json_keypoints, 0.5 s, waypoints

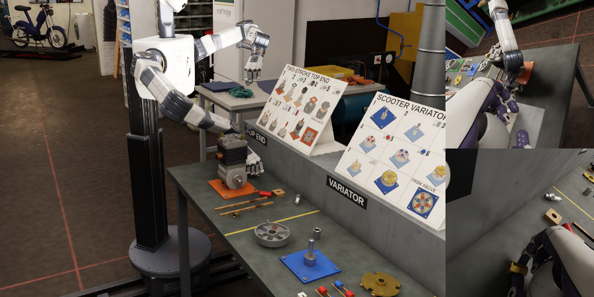R 543 -148 11, 7 16 -98, 92 -39 0, 3, tips 18 33 106, 18 58 108, 7 44 65, -10 41 59, -21 41 53. L 397 153 322, -1 0 -100, -7 100 0, 15, tips 17 -26 106, 17 -68 107, 7 -43 74, -10 -40 66, -22 -40 59. Base. Camera 1137 -1717 787, -40 84 -36, 91 43 -1
{"right": {"points": [534.7, -167.5, 129.5, 532.4, -143.5, 11.4, 553.4, -152.5, 11.4], "thumb": [17.7, 33.1, 105.7], "index": [18.4, 57.6, 107.8], "middle": [6.7, 44.2, 65.1], "ring": [-9.7, 40.9, 58.6], "little": [-21.3, 40.6, 53.0]}, "left": {"points": [397.3, 153.1, 441.7, 395.3, 170.3, 321.7, 397.9, 135.7, 321.7], "thumb": [16.6, -26.1, 106.3], "index": [17.1, -68.2, 107.3], "middle": [6.5, -43.3, 73.9], "ring": [-9.5, -40.0, 66.1], "little": [-21.6, -39.5, 59.2]}, "base": [0.0, 0.0, 0.000]}

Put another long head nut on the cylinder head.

{"right": {"points": [534.1, -167.3, 153.6, 533.0, -143.8, 35.5, 551.5, -151.7, 35.5], "thumb": [17.7, 34.1, 105.7], "index": [18.9, 54.7, 106.0], "middle": [6.7, 43.7, 67.4], "ring": [-10.2, 41.3, 60.0], "little": [-20.6, 40.1, 53.4]}, "left": {"points": [397.2, 153.1, 441.7, 395.2, 170.3, 321.7, 397.7, 135.8, 321.7], "thumb": [16.6, -25.9, 106.3], "index": [16.8, -68.2, 107.2], "middle": [6.5, -43.4, 73.7], "ring": [-9.6, -40.1, 66.1], "little": [-21.4, -39.5, 58.8]}, "base": [0.1, 0.1, 0.000]}
